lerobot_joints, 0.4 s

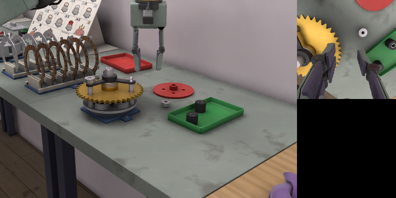R joints -5 106 76 94 73 102 53, 587 -355 128, 1 0 -100, 56 -83 1, 39. Torso joints 581. Base. Camera -193 -908 417, 76 53 -38, 58 -81 1
{"j1.pos": -5.1, "j2.pos": 105.9, "j3.pos": 75.8, "j4.pos": 94.4, "j5.pos": 73.0, "j6.pos": 102.2, "j7.pos": 52.5, "grip.pos": 33, "t1.pos": 581.1, "forward.pos": 0.0, "left.pos": 0.0, "turn_left.pos": 0.0}

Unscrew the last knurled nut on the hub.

{"j1.pos": -9.8, "j2.pos": 107.3, "j3.pos": 69.2, "j4.pos": 104.4, "j5.pos": 67.1, "j6.pos": 104.7, "j7.pos": 98.6, "grip.pos": 33, "t1.pos": 581.3, "forward.pos": 0.1, "left.pos": -0.1, "turn_left.pos": 0.0}
